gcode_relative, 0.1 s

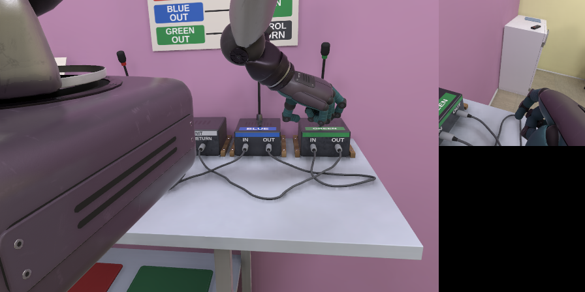R 593 -178 135, 49 -2 -87, 8 -99 7, 33, tips 15 13 109, 15 80 111, 7 43 74, -10 40 66, -21 39 59. Base. Camera -139 -214 328, 90 30 -32, 30 -95 -5

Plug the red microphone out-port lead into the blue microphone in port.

G91 G1 X-8.2 Y-15.3 Z10.1 A0.9 B0.2 C0.2 S33.4
